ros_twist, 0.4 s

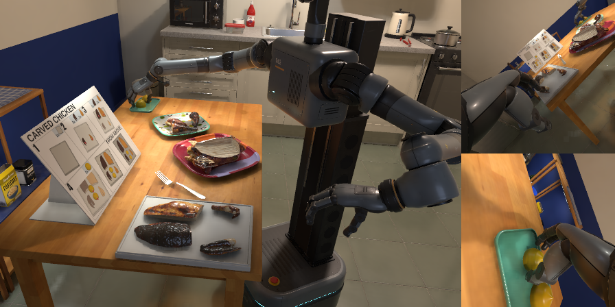R 496 -739 778, 3 -34 -94, 99 12 -1, 60, tips 17 8 123, 27 85 124, 6 85 124, -16 85 121. L 307 502 921, 21 -22 -95, -67 67 -30, 68, tips 17 -4 124, 27 -89 125, 6 -89 124, -16 -89 121. Base. Camera 778 954 1411, -38 -79 -48, -91 40 5

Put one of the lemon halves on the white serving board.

right_twist: {linear: {x: 0.000, y: 0.000, z: -0.012}, angular: {x: 0.00, y: 0.00, z: 0.00}}
right_gripper: {position: 0.060}
right_thumb: {thumb_x: 0.000, thumb_y: 0.000, thumb_z: 0.000}
right_index: {index_x: 0.000, index_y: 0.000, index_z: 0.000}
right_middle: {middle_x: 0.000, middle_y: 0.000, middle_z: 0.000}
right_ring: {ring_x: 0.000, ring_y: 0.000, ring_z: 0.000}
left_twist: {linear: {x: 0.000, y: 0.000, z: 0.000}, angular: {x: 0.00, y: 0.00, z: 0.00}}
left_gripper: {position: 0.068}
left_thumb: {thumb_x: 0.000, thumb_y: 0.000, thumb_z: 0.000}
left_index: {index_x: 0.000, index_y: 0.000, index_z: 0.000}
left_middle: {middle_x: 0.000, middle_y: 0.000, middle_z: 0.000}
left_ring: {ring_x: 0.000, ring_y: 0.000, ring_z: 0.000}
cmd_vel: {linear: {x: 0.000, y: 0.000}, angular: {z: 0.000}}
